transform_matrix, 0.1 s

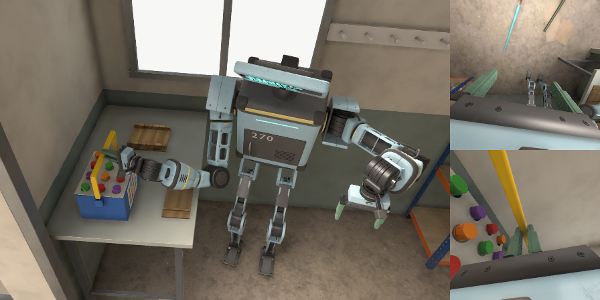R 389 -633 263, -13 -99 -1, -1 -1 100, 12. L 528 307 377, 0 0 -100, 0 -100 0, 110. Base. Camera 1318 17 1255, -74 -14 -66, -24 97 7
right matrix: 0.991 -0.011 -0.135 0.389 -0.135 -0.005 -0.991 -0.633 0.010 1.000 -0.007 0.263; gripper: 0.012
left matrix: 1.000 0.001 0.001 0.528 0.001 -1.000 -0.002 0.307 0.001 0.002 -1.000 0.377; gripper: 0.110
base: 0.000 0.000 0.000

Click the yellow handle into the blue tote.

right matrix: 0.992 -0.009 -0.126 0.389 -0.126 0.003 -0.992 -0.634 0.009 1.000 0.002 0.258; gripper: 0.000
left matrix: 1.000 0.001 0.000 0.528 0.001 -1.000 -0.002 0.307 0.000 0.002 -1.000 0.377
